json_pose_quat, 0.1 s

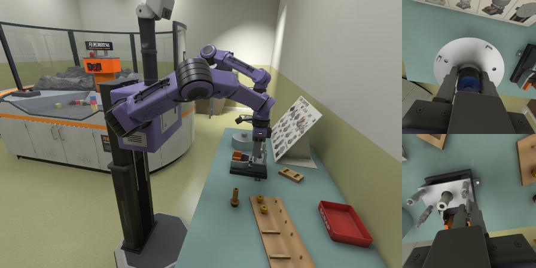R 525 -24 116, 0 0 -100, 1 -100 0, 12. L 521 282 180, 0 0 -100, 0 -100 0, 43. Base. Camera 466 -782 507, -22 89 -40, 97 24 2
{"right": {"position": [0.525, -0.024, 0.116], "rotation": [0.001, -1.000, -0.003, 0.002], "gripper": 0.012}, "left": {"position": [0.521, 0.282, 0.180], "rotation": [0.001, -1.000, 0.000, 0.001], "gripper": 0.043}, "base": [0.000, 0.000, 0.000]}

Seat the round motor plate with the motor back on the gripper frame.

{"right": {"position": [0.525, -0.024, 0.109], "rotation": [0.001, -1.000, -0.003, 0.000], "gripper": 0.000}, "left": {"position": [0.520, 0.282, 0.181], "rotation": [0.001, -1.000, 0.000, 0.000], "gripper": 0.033}}
